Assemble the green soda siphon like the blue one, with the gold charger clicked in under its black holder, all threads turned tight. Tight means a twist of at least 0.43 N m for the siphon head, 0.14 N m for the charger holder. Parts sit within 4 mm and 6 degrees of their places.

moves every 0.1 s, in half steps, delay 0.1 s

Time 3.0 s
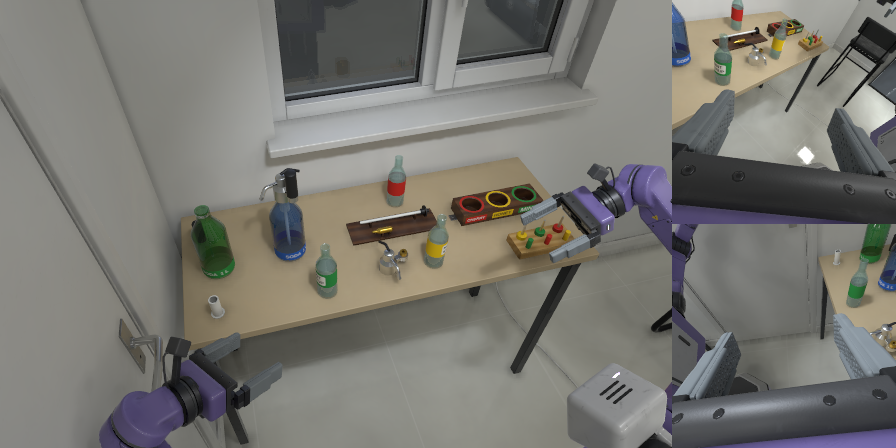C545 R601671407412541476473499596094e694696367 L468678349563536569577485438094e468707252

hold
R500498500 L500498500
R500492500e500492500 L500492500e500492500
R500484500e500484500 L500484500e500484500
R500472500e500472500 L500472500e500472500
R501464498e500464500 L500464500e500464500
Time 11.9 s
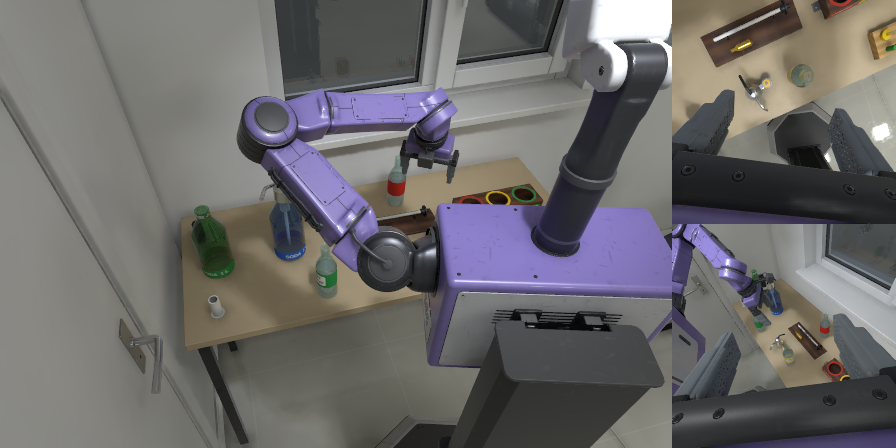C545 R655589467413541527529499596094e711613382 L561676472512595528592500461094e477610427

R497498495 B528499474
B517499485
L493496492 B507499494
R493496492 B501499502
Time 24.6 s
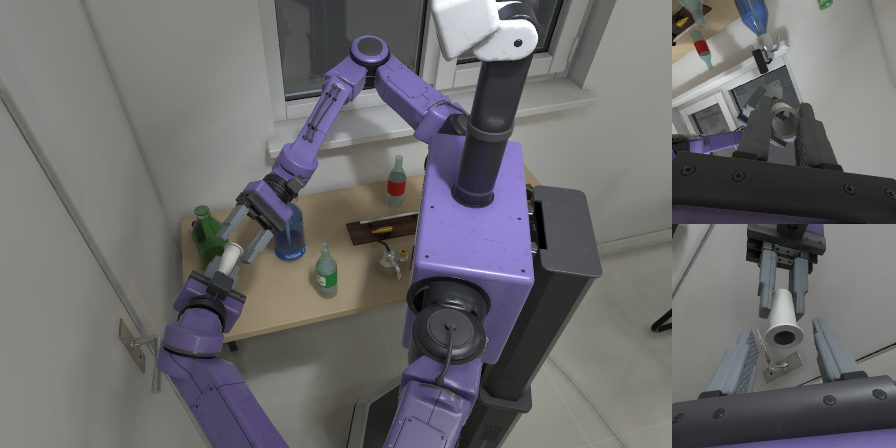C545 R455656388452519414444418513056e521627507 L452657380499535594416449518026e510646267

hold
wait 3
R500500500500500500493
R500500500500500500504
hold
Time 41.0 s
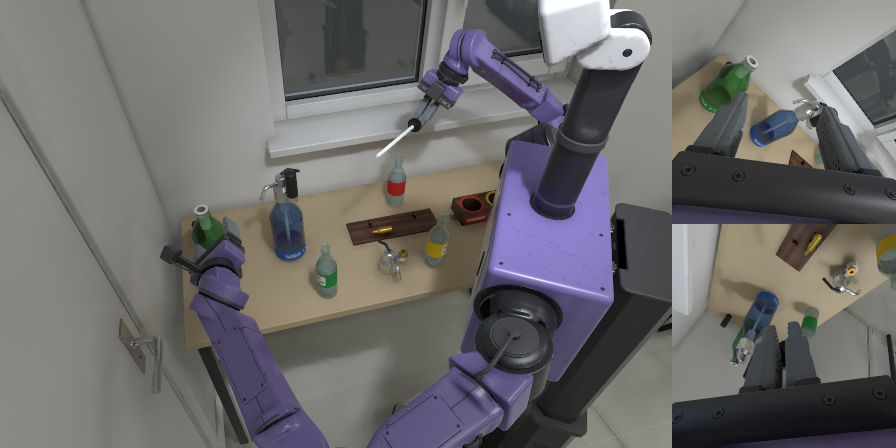C545 R548664504449586492578542453011e643667504 L439668410472529592581455539070e502653290

R350406448562452538500 L444554558476506583500
R341426447566452536500 L463548547481504564500
R337442446568454533500 L482542536485502545500
R332458445572458531500 L494526521
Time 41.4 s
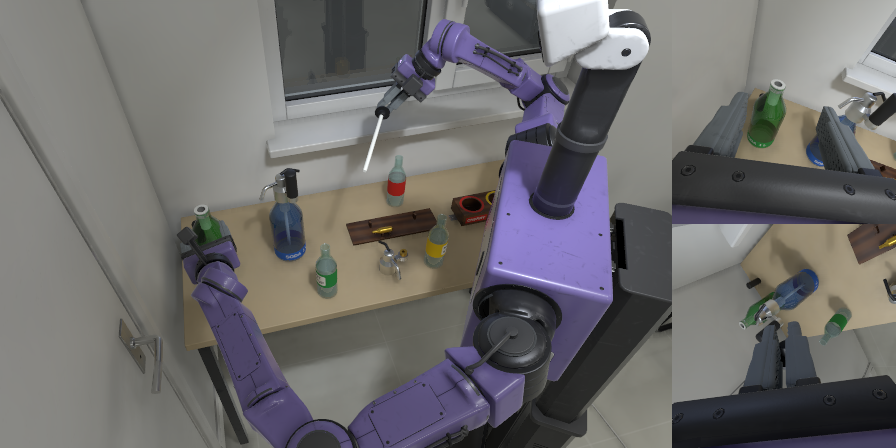C545 R519651495433574507574567499011e629650514 L432677419463526589592497539070e497656299

R331468444573460530500
R326478443576462526500
R324486443578464523500
R321490443581468520500 L500502500500500500500
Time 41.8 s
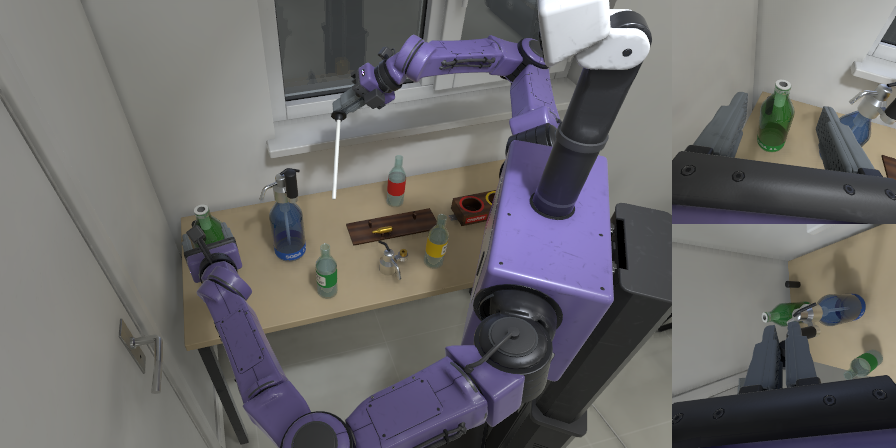C545 R495647487423561519563569537011e611629516 L432678420462526589592500540070e497656300

R319492442580472517500e332408455
R319490442579476516500e327430438
R319490442576478514500e327450423 L501500498
R319490445574482510500e331466408
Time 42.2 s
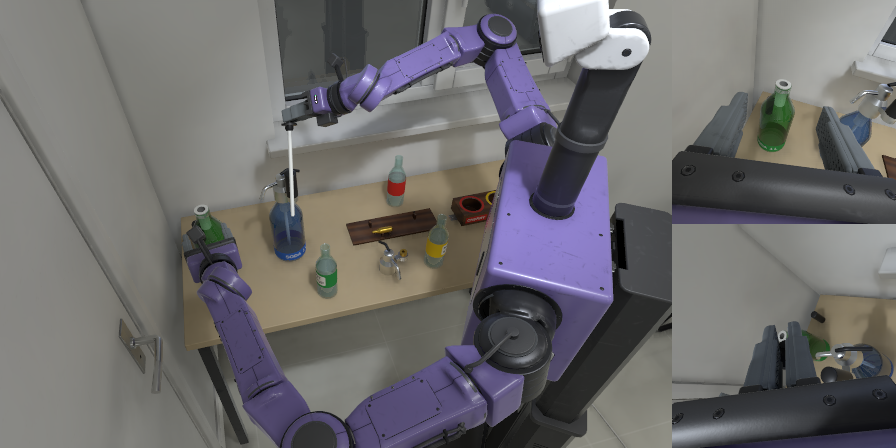C545 R466646479415543530550549571011e583615507 L432678420462526589592500540070e497656300

R319490449571486507500e338484396
R319490452566490506500e346500382
R321490456561494507500e356520372
R333488461552496505500e375534371
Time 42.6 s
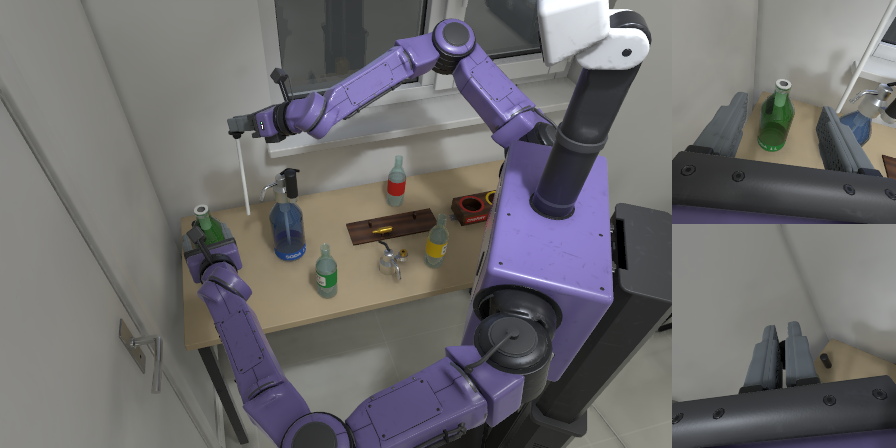C545 R433645471412526539544517588011e557614489 L432678420462526589592500540070e497656300

R352488468545498505500e393546378
R386490477533498503500
R420492486523498503500
R455492493
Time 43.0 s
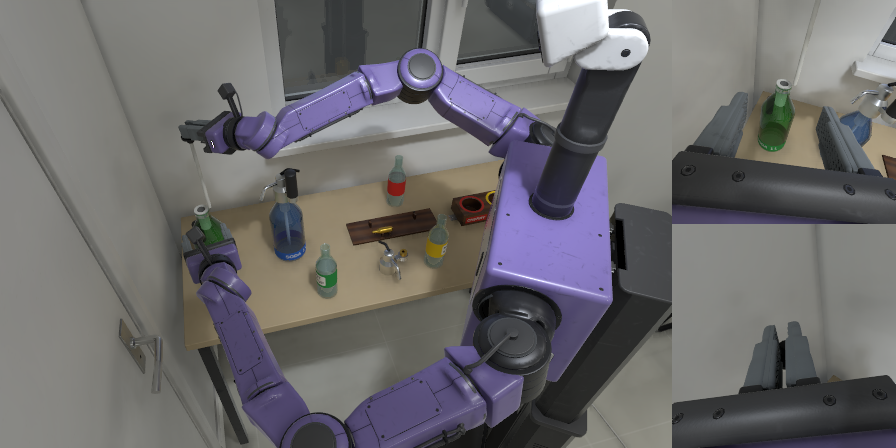C545 R415644467411519542544502590011e542621472 L432678419462526589592499540070e497656300

hold
hold
hold
hold
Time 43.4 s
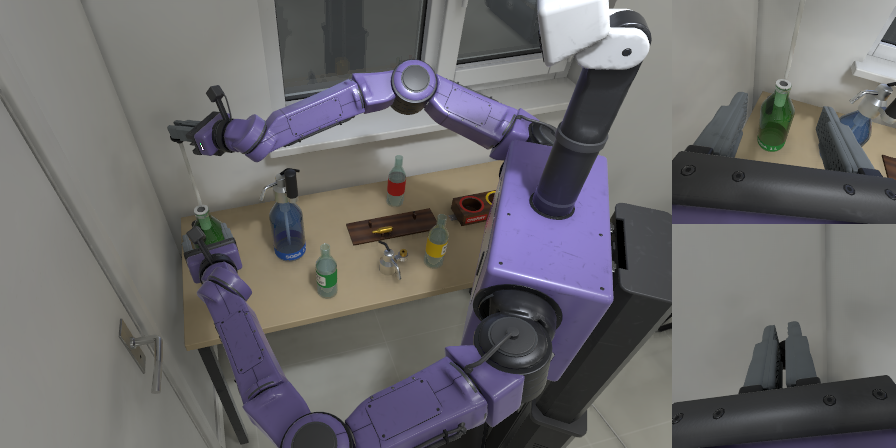C545 R413643467411517543543500590011e541622469 L432678420462526589592500540070e497656300

hold
R497514500
R497532500
R499560502
R499582502e489538504
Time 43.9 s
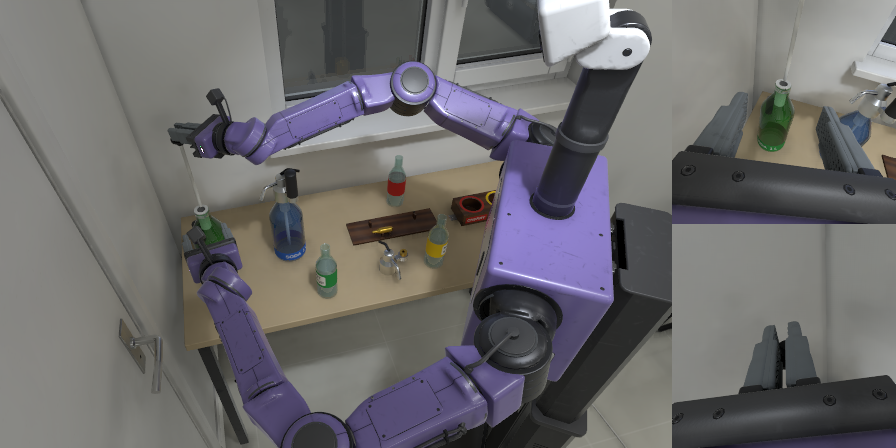C545 R412649467411517543543500590011e540624468 L432678420462526589592500540070e497656300

R500602500e488548503
R502612501e483558502
R502616501
R503618500
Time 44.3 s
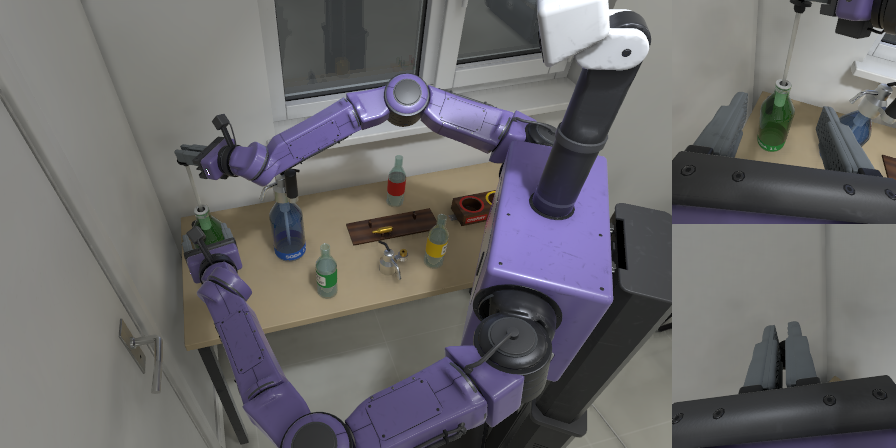C545 R412665467411517543543500590011e538632469 L432678420462526589592500540070e497656300

R501618498
R501618498
R500610500e489568481
R500600500
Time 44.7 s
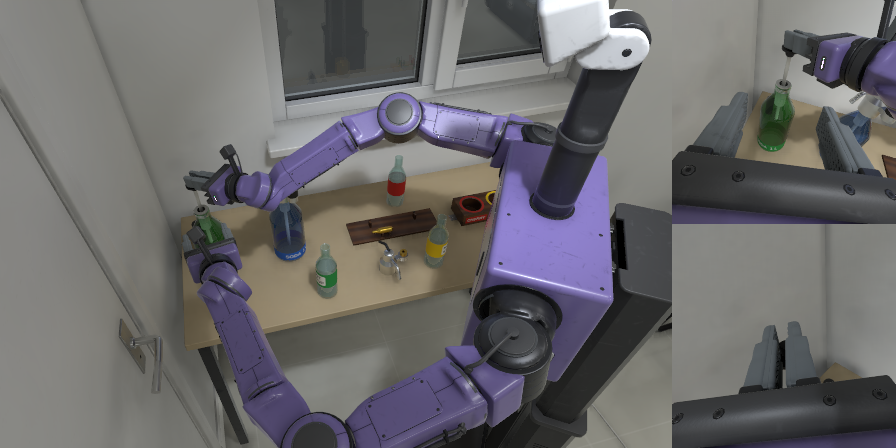C545 R412684467411517543543500590011e535642466 L432678420462526589592500540070e497656300

R502578501
R503558500
R503532500
hold
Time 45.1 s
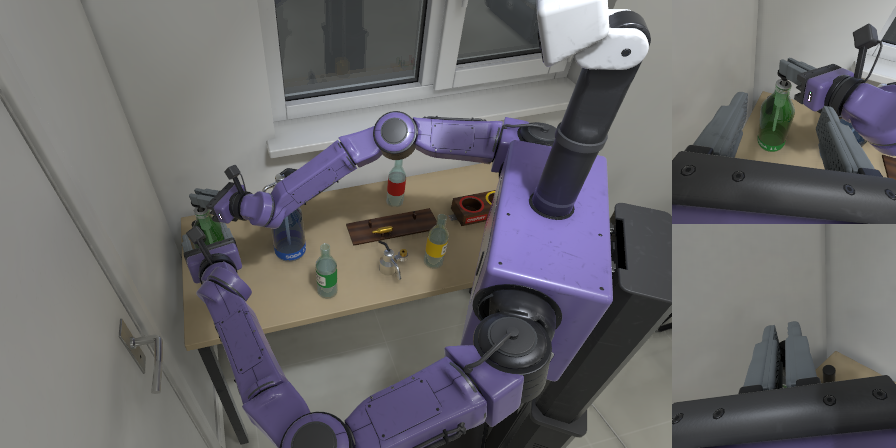C545 R413695467411517543543500590011e535649463 L432678420462526589592500540070e497656300

hold
hold
R500500500
R500504500e499498494
R500508500e497500490
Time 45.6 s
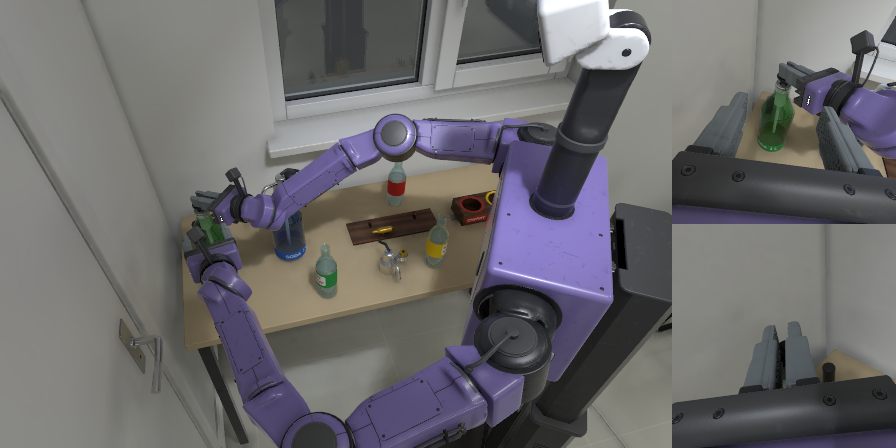C545 R413695467411517543543500590011e535650463 L432678420462526589592499540070e497656300

R501512498e495500486
R501514498e495500483
R500514500e497506488
R500514500
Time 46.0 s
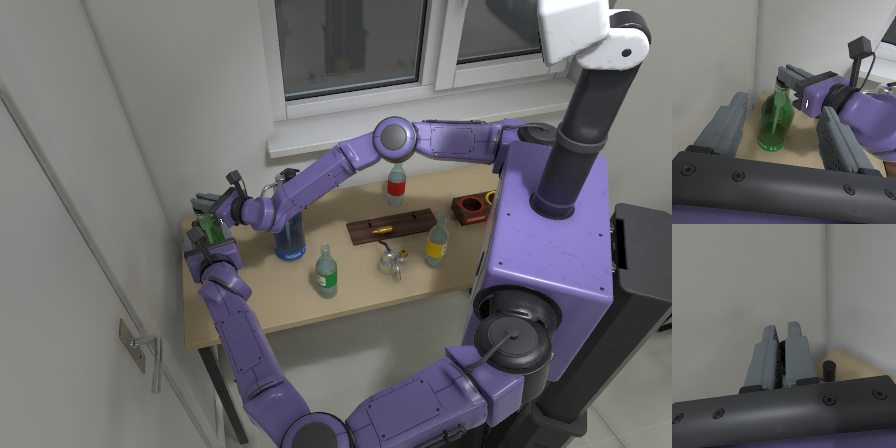C545 R413698467411517543543500590011e534650461 L432678420462526589592500540070e497656300

R500514500
R501514498
hold
hold
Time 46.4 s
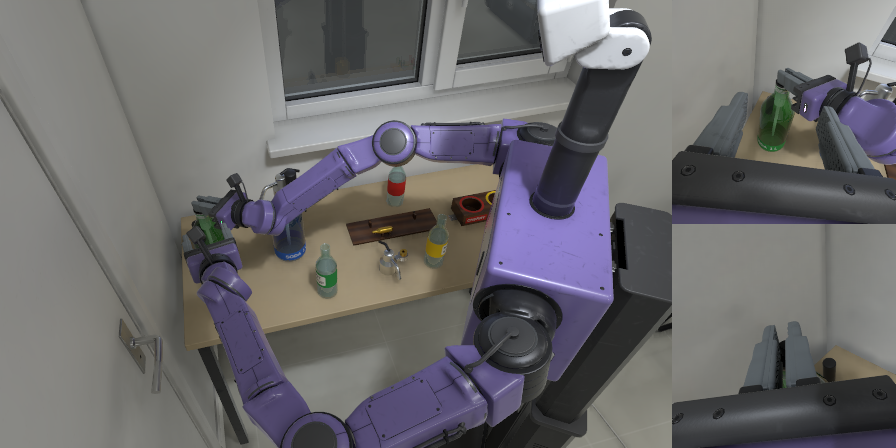C545 R412699467411517543543500590011e534651460 L432678420462526589592500540070e497656300

hold
R500504500500500500523
hold
hold
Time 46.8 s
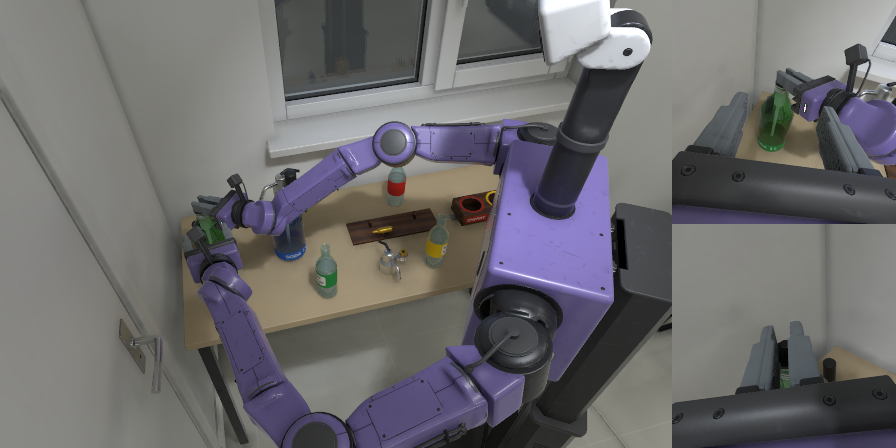C545 R413700467411517543543500590034e534652460 L432678420462526589592500540070e497656300

hold
R503500500
R518492494
R534482486496502499510
R558460472482504501500
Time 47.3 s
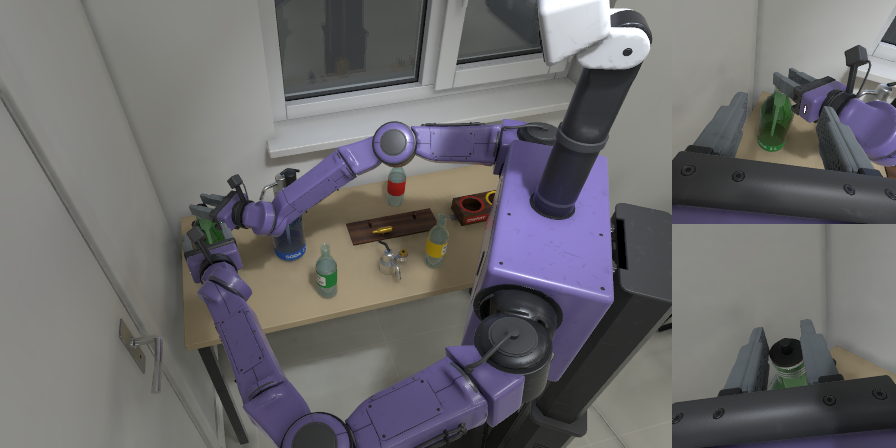C545 R414699466411517543543500590034e534649462 L432678420462526589592500539070e497656300

R573438455463508502500
R577414444436514503500e531406567
R575400437415522505500e536416564
R579408445401530506500e541434565
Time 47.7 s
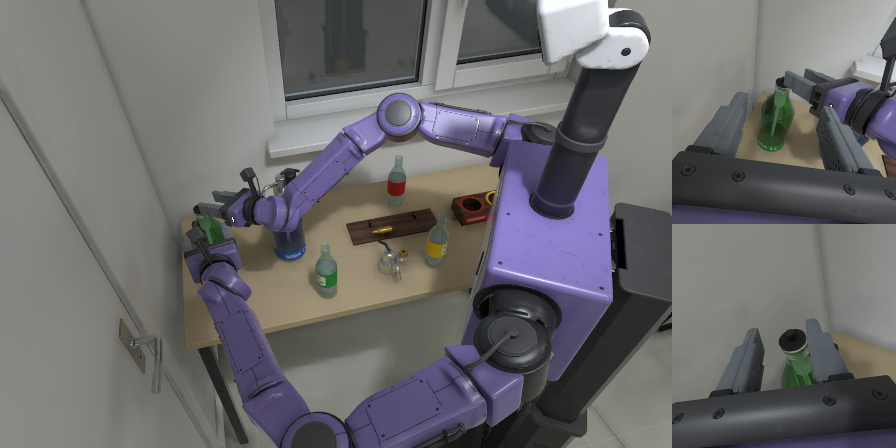C545 R425690459413525542548521585044e539635472 L432678420462526589592499539070e497656300

R589428455397536505500e543446565
R599454471395544504500e547462567
R606470481396548503500e547476567
R610482489400554501500e548482563
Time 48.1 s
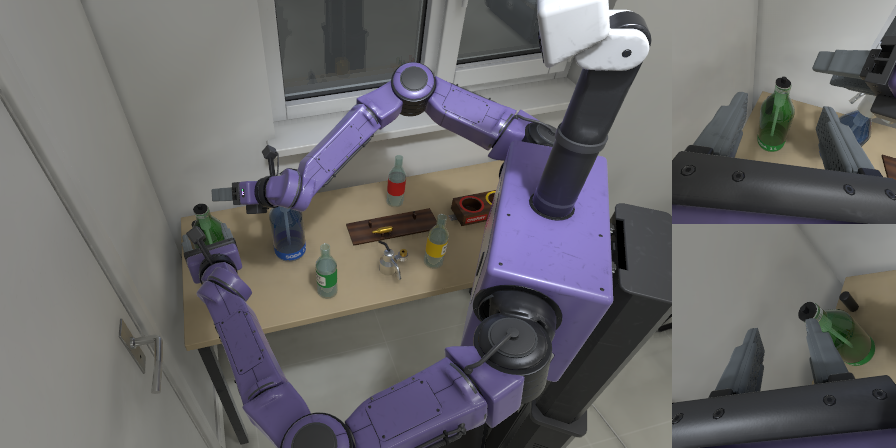C545 R439679452420546539560563550044e546627483 L432678420462526589592499539070e497656300

R610490492403560500500e547484557
R608496495407566498500e545486550
R606500497410570495500e544486545
R606504497414574493500e545482540
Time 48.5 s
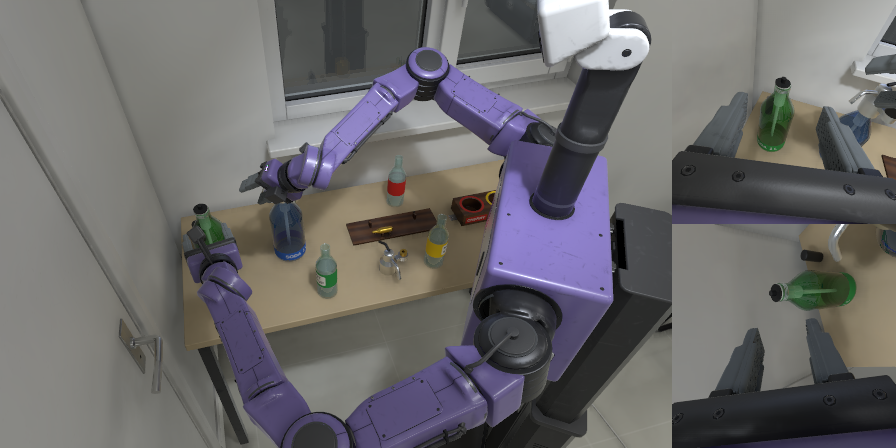C545 R459677451433567532565574482044e553625492 L432678420462526589592500539070e497656300

R605504499418578491500e544482537
R607506500423582491500e544484535
R607510500426586488500
R607518503431590484500
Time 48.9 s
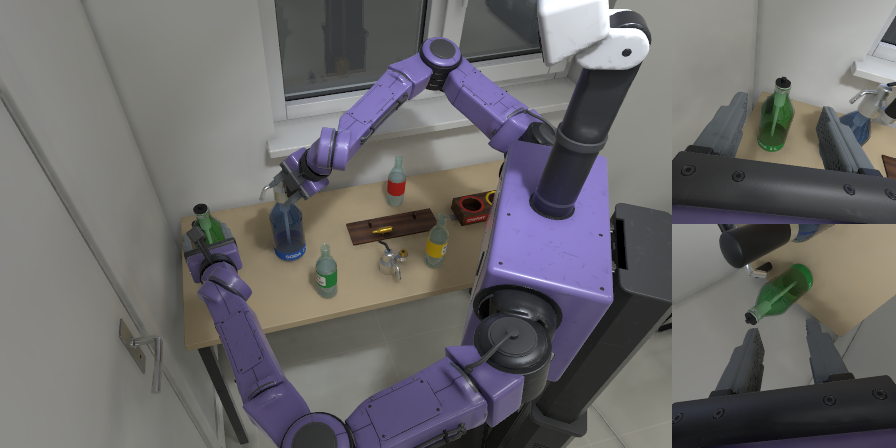C545 R474678450447581525551555434044e561622498 L432678420462526589592500539070e497656300

R609524504435592482500
R609532507441596482500e549486528
R611538508445598480500e549492528
R611548511450600476500e548502530
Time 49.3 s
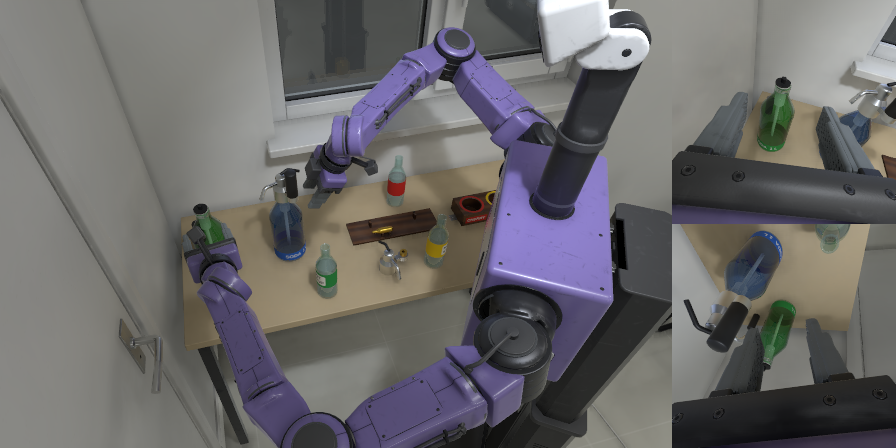C545 R491682451465592517511522403044e569620502 L432678420462526589592499539070e497656300

R611558514455602473500e548506530
R613574515462604470500e545514530
R615588519466602468500e548524533
R616608524475590470500e548536535
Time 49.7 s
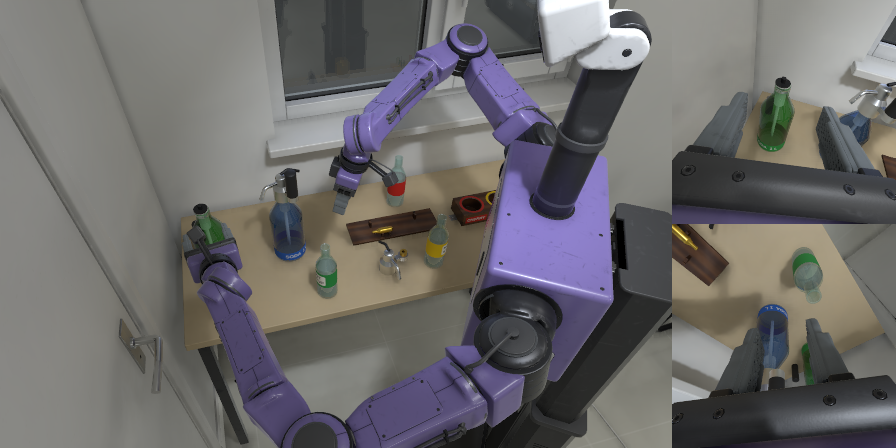C545 R509692453485599507457500410044e577622507 L432678420462526589592499539070e497656300

R611622531481572475500e550552537
R603636535491546483500e550562537
R591640536e550570534
R577634535
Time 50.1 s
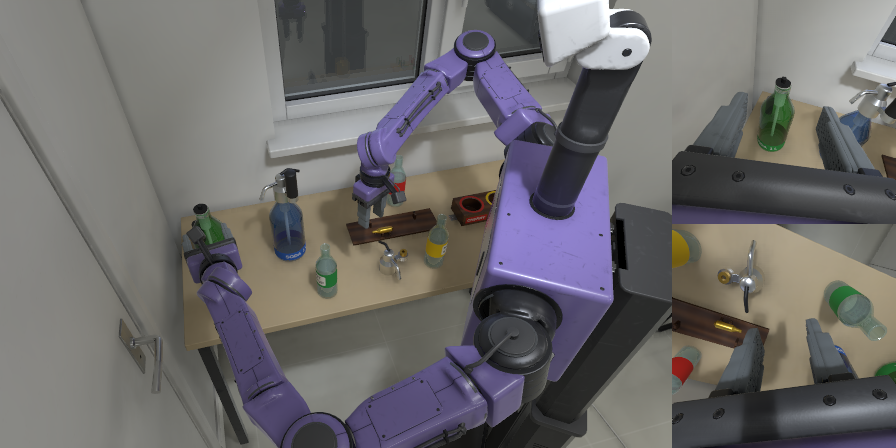C545 R526712458499600500426499433044e585631513 L432678420462526589592500539070e497656300

R563620529
R546592523
R530566516
R515538510
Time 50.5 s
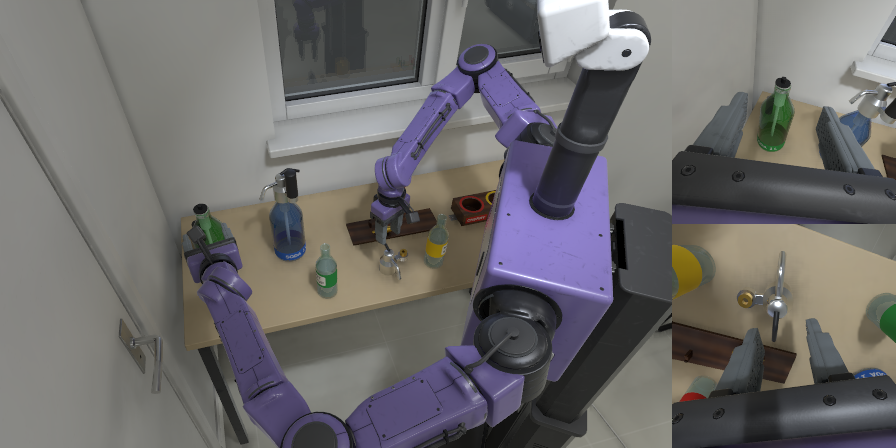C545 R536731463500600500425500434044e590639516 L432678420462526589592500539070e497656300

hold
hold
hold
hold
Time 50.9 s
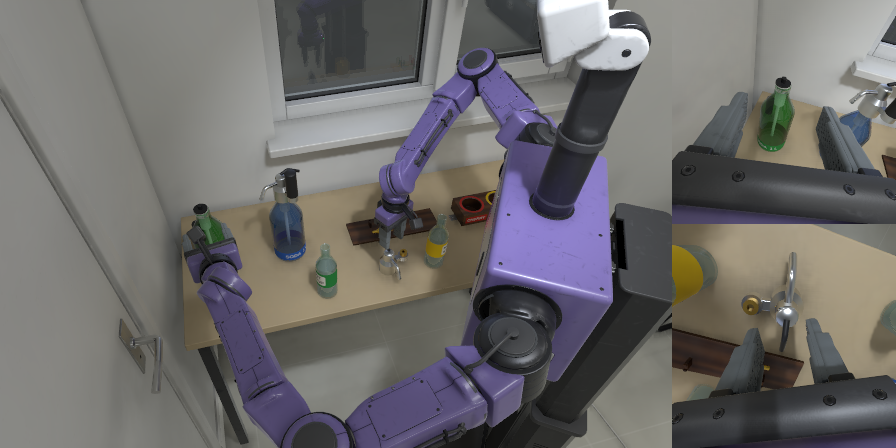C545 R538734463500600500425500434044e590640516 L432678420462526589592500540070e497656300

R498512499
R497528498
R497552498500498500500e478522498
R496566499
R498568499
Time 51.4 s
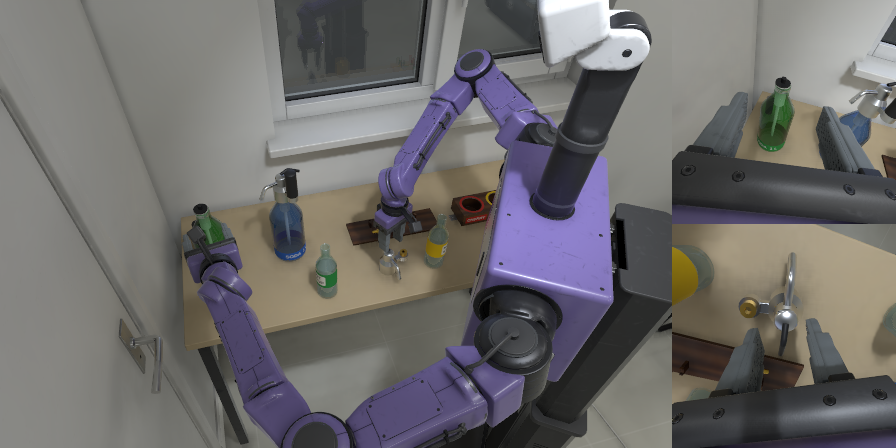C545 R537739463500600500425500433044e586642515 L432678420462526589592500540070e497656300

R498560499
R500546500
R500534500
R501520498
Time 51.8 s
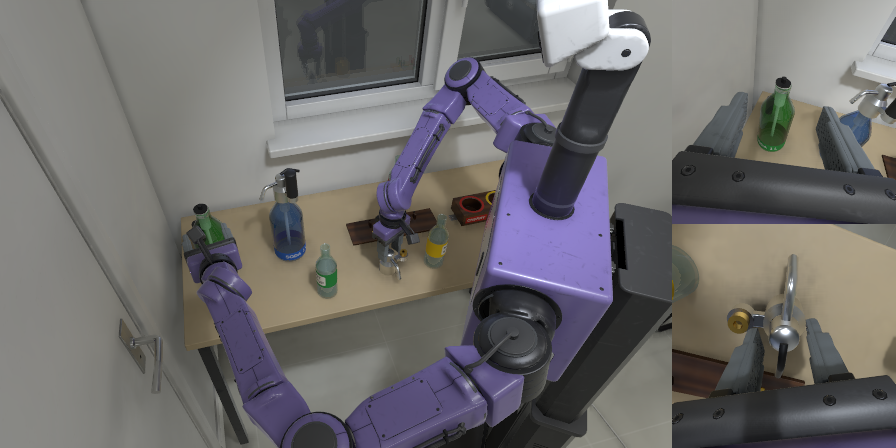C545 R537749463501600500426500433044e582646514 L432678420462526589592500540070e497656300

R500510500
hold
R500500500499500502460
R500500500499500502460
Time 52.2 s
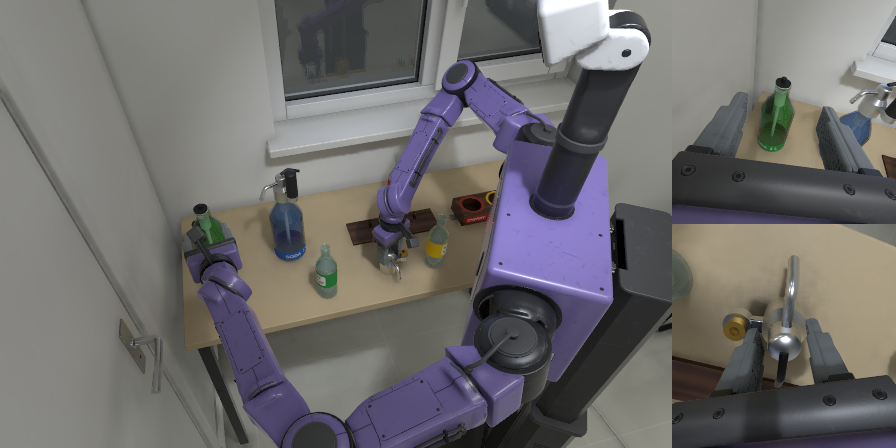C545 R537751463500600500426500433044e581646514 L432678420462526589592500540070e497656300

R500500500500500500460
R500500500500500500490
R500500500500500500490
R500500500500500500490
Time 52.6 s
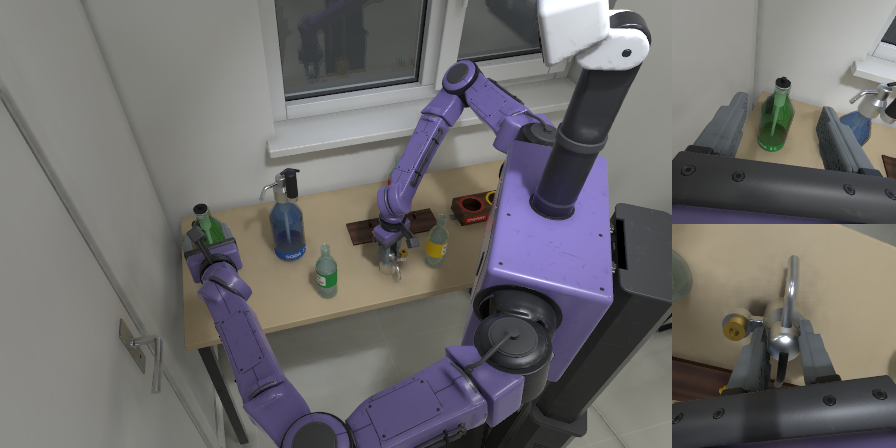C545 R537751463500600500426500433031e582646514 L432678420462526589592500540070e497656300

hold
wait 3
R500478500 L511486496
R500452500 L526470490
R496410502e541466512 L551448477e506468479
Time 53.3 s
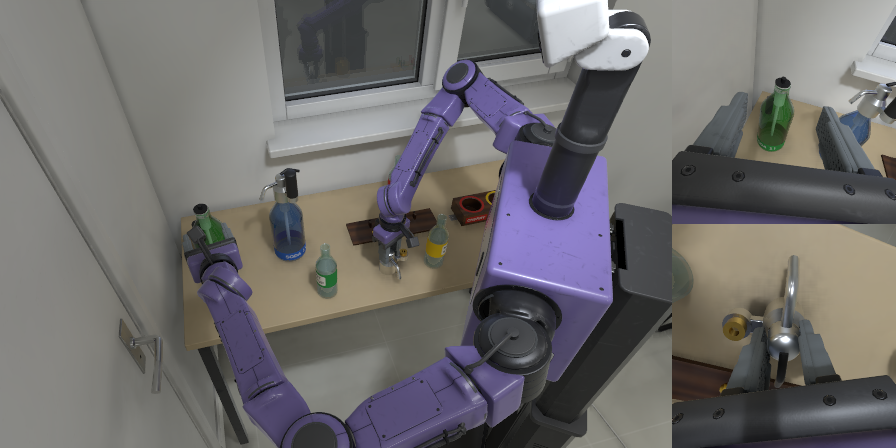C545 R537749463500600500426500433032e583645514 L433677419462526589592499540070e497654299

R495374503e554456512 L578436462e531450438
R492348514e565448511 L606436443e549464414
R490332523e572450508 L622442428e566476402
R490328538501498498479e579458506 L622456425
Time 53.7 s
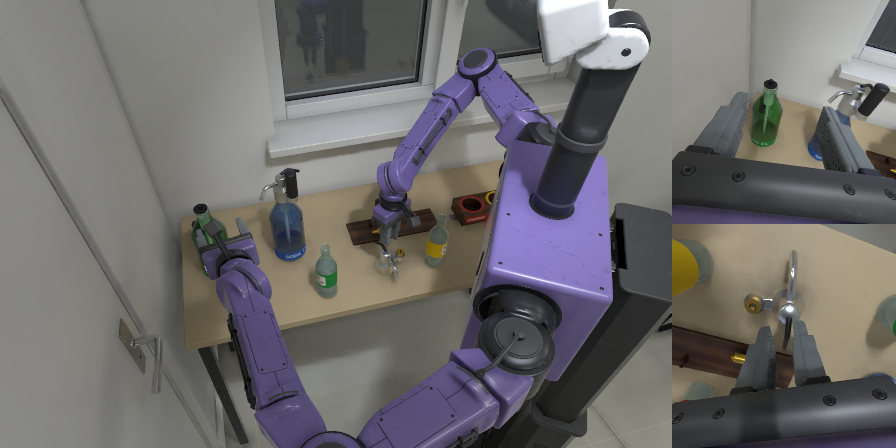C545 R535726465499600500426499433021e593637516 L447667411462526589592500540070e504648286

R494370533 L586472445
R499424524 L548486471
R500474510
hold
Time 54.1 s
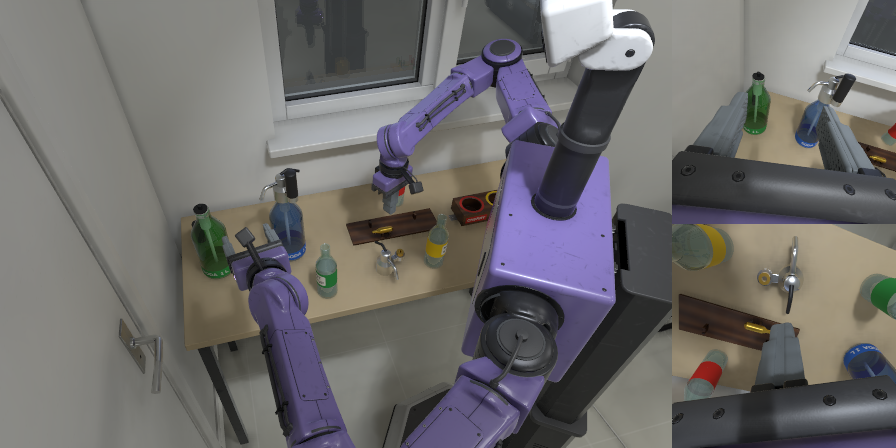C545 R535710469500600500426500433000e601634517 L458663404462526589592500540070e511648278

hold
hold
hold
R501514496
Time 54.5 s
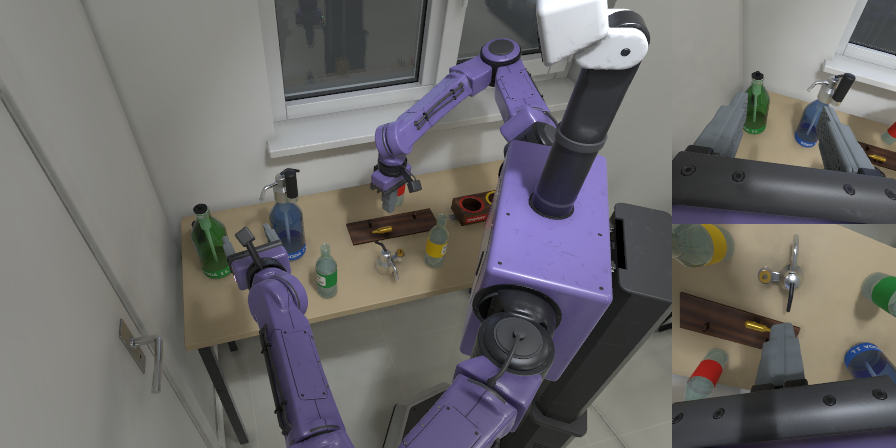C545 R535710469500600500426500433000e601634517 L458663404462526589592500539070e511647278

R498534493500498500540
R497564485500498500540
R497584478500496500526
R501596473500496500500
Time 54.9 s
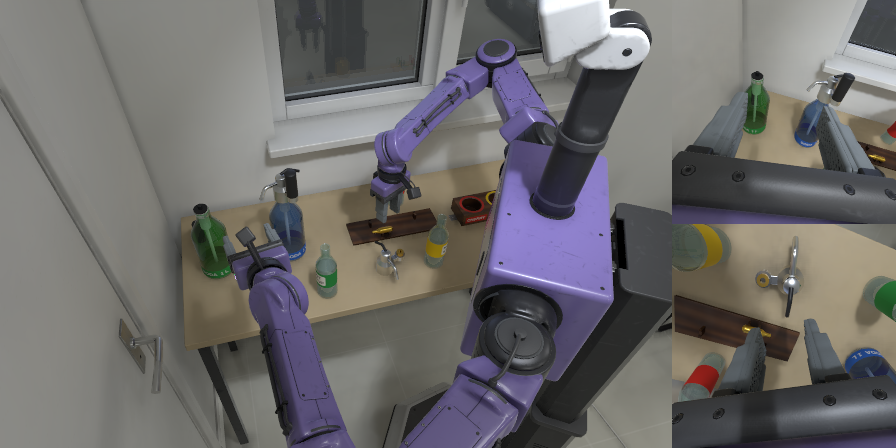C545 R534718468500600500427500432044e596635516 L458663404462526589592500540070e511647278

R502594471e448528495
R504578475499496502500e458526495
R505558481e468520495
R503532490e484512498
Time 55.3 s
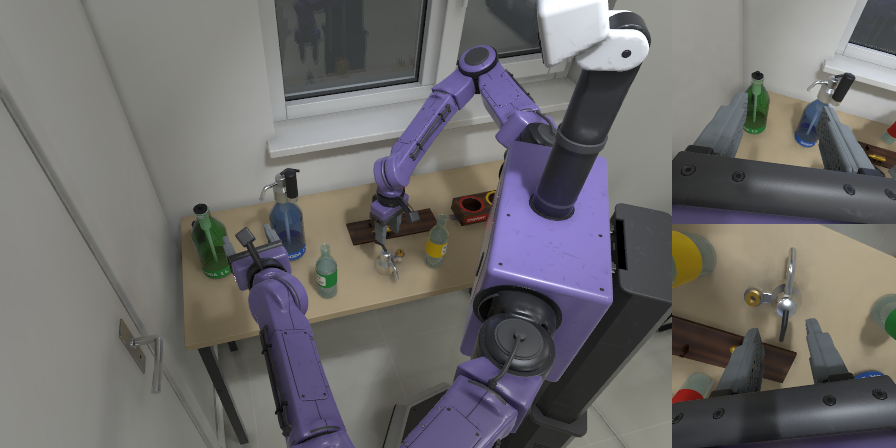C545 R535732463500600500428500430044e588638515 L458663404462526589592500540070e511648278

hold
R501504498
hold
hold
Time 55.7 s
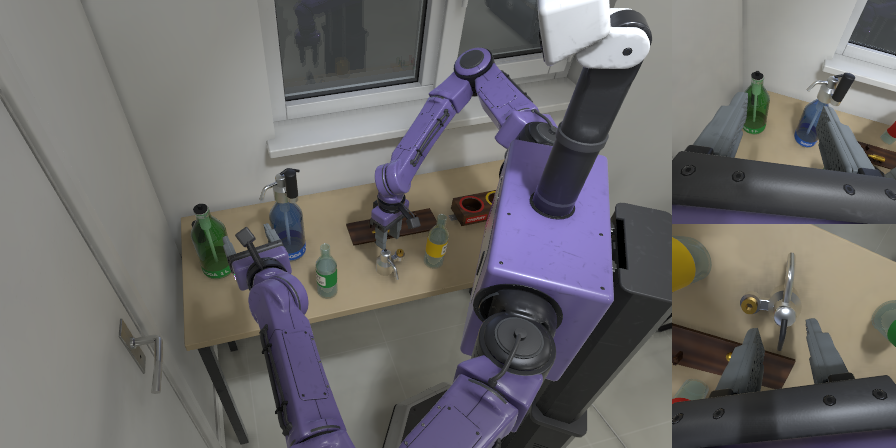C545 R535734463500600500428500430044e587639515 L458663404462526589592500539070e511647278

R500514500
R499530502
R499554502
R499570502
R500572500
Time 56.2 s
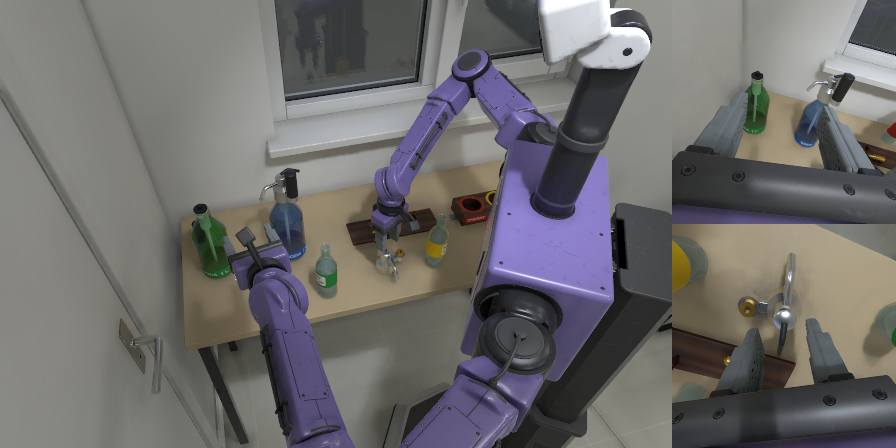C545 R535740463500600500428500430044e584642515 L458663404462526589592500540070e511647278

R498564499e477532494
R500548500e482528494
R501536498
R500522500
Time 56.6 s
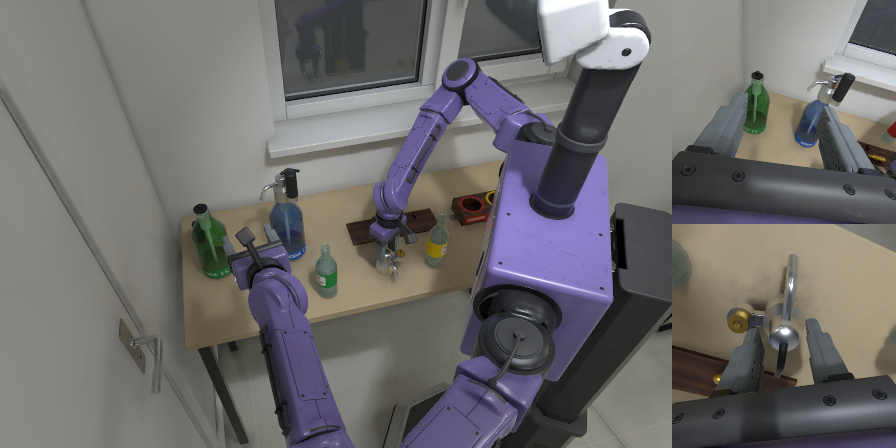C545 R535749463500600500428500430044e580646514 L458663404462526589592500539070e511648278

hold
hold
R500500500500500500460
R501498498500500500460
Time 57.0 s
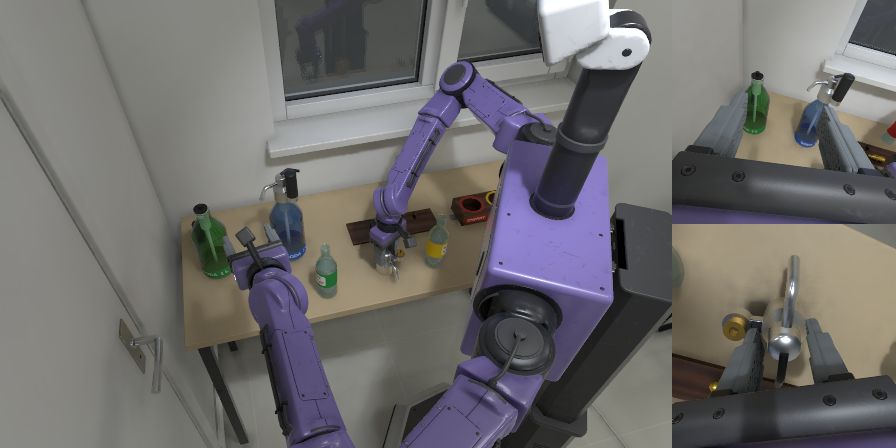C545 R535751463500600500428500430043e580647513 L458663404462526589592500539070e511647278

R501498498500500500469
hold
R500498500
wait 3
R500478500
R500452500
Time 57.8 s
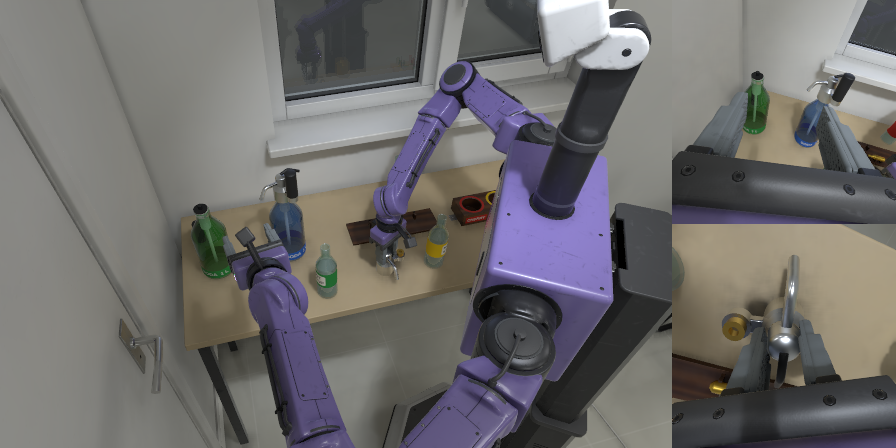C545 R535751463500600500428500430031e580646514 L458663404462526589592500539070e511648278

R498410503
R497376508e556452513
R497348520e573446514
R498332532e589454513
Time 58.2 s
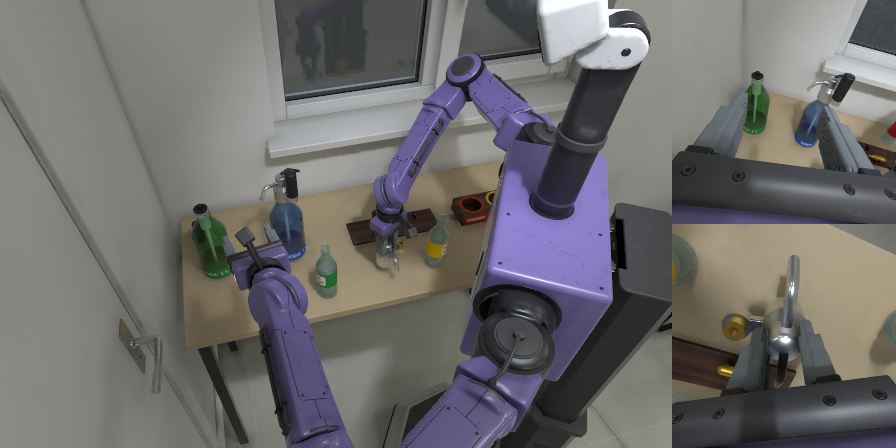C545 R534737464500600500428500430031e588639516 L458663404462526589592499539070e511648278

R501324547e597464510
R504324556
R506324563501500498500
R509328566
